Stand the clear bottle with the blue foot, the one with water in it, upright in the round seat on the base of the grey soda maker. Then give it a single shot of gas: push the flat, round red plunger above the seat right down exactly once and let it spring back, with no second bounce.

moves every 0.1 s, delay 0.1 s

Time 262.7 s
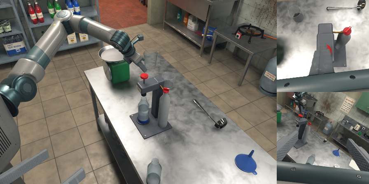C542 R453619318558522579581474448128e397672216 L509675490545584530555500417000e405616514

hold
hold
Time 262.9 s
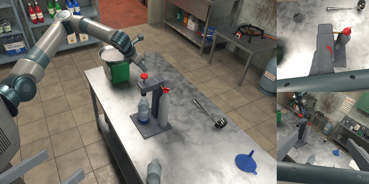C542 R453619317558521579581474448128e397672216 L509674490546584530555500417000e405616514

L499506500
L500513501
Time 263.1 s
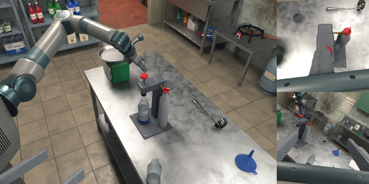C542 R453619317558522579581474448128e397672216 L509675490546584530555500417000e405616514

L499520500
L499523500
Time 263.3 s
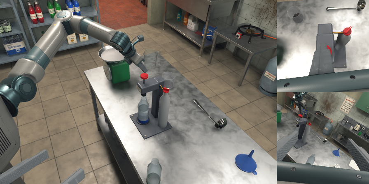C542 R453619317558522579581474448128e397672216 L510677490546584530555500417000e406617514

L499524500500501500500
L498524500
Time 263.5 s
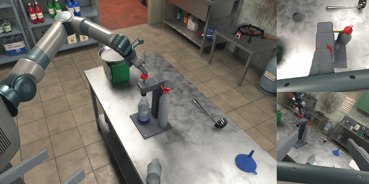C542 R453619317558521579581474448128e397672216 L510681490546583530555500417000e406618514

L498525500
L498526500
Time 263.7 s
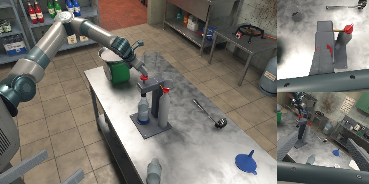C542 R453619317558521579581474448128e397672216 L510684490547583530555500416000e406618514

L498522500
L498517500499500502500
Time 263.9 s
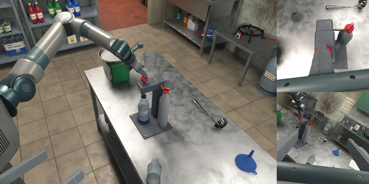C542 R453619317558521579581474448128e397672216 L510686490548582531555500416000e406618514

hold
hold
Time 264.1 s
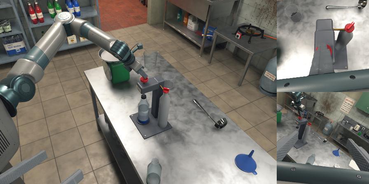C542 R453619317558521579581474448128e397672216 L510686490548582531555500416000e406619514

L498507500
L498499500
L498488500
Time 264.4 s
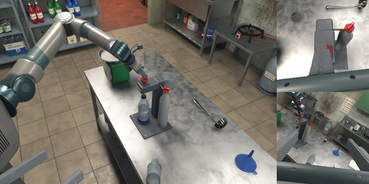C542 R453619317558521579581474448128e397672216 L510686490547582531555500416000e406619514

L498478500499500502525
L497469499
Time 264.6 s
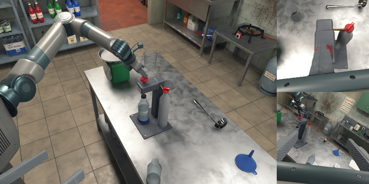C542 R453619317558521579581474448128e397672216 L510682490546583530555500416015e406618514

L494461497499500501540
L484454490500500500540e492486498
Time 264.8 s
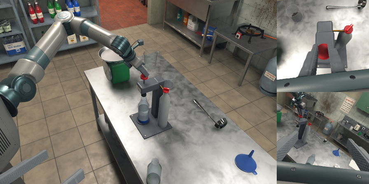C542 R453619317558522579581474448128e397672216 L510679490546584530555500416040e406616514

L473449483500500500540
L464452477500500500540
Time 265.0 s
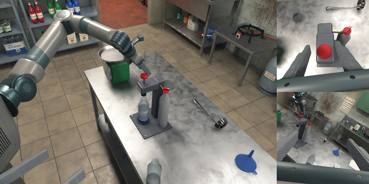C542 R453619318558522579581474448128e397672216 L507670488546584530555500416094e403613514

L461458475500500500534
L466468478
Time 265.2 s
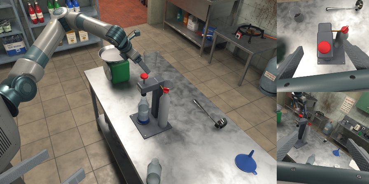C542 R453619317558521579581474448128e397672216 L501662484546584530555500416128e400609513

L474477483
L484486490
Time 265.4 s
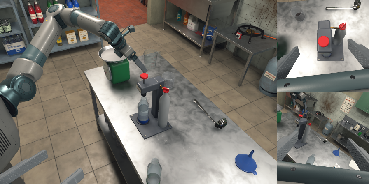C542 R453619317558521579581474448128e397672216 L497659482546584530555500416128e397606513

hold
hold
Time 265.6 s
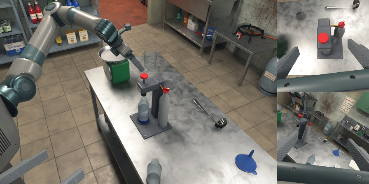C542 R453619317558521579581474448128e397672216 L495657480546584530555500416128e396605512

hold
hold
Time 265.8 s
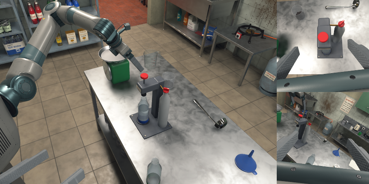C542 R453619317558522579581474448128e397672216 L494657480546584530555500416128e396605512

hold
hold
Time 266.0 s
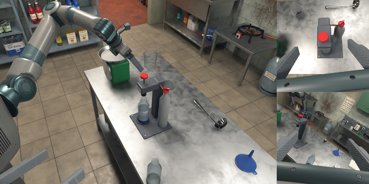C542 R453619317558522579581474448128e397672216 L494656480546584530555500416128e396605512

hold
hold
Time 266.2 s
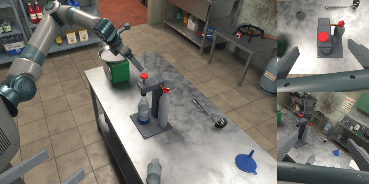C542 R453619317558522579581474448128e397672216 L494656480546584530555500416128e396605512

hold
hold
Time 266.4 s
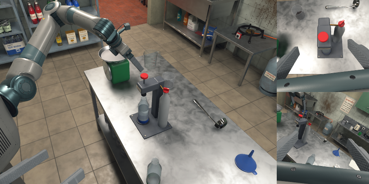C542 R453619317558522579581474448128e397672216 L494657480546584530555500416128e396605512

done
